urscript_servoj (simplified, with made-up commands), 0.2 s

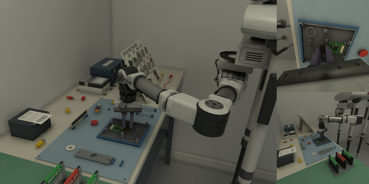R joints -92 91 86 120 87 93 35, 596 228 39, 1 0 -100, 88 47 1, 18. Torso joints 604. Base. Camera 191 977 584, 39 -82 -42, -90 -44 3
servoj([-1.6133, 1.5862, 1.4983, 2.0861, 1.5264, 1.6198, 0.6089])
rq_move(212)
set_torso([0.604])
set_base([0.000, 0.000, 0.0000])

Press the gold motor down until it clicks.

servoj([-1.6131, 1.5689, 1.5314, 2.0873, 1.5562, 1.6018, 0.6091])
set_torso([0.602])
set_base([0.000, 0.000, 0.0001])
